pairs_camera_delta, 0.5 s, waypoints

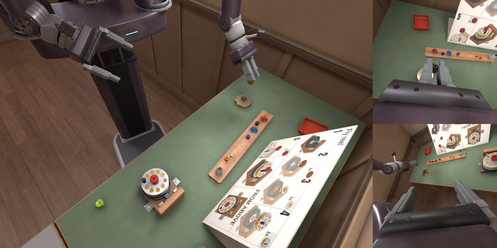R -188 -179 559, 84 35 43, -31 94 -16, 94. L 263 -189 756, 48 83 28, -72 55 -41, 17. Base. Camera 676, 1 -59 -81

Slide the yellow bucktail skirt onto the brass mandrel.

R: position x=+0 y=+0 z=+0 rotation rx=+0.0 ry=+0.0 rz=+0.0 | L: position x=+7 y=-20 z=+14 rotation rx=+0.3 ry=-1.8 rz=-1.7 grip=-5 | base forward=+0 left=+0 turn_left=+0.0
